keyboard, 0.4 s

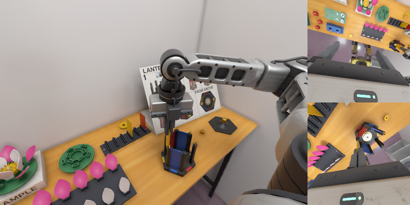R 46 321 327, 0 100 0, 99 0 14, 2. L -336 13 103, 0 100 0, 78 0 63, 110. Base. Camera 482, 0 55 83, 100 0 0

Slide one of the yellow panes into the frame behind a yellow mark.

R> f46 x2
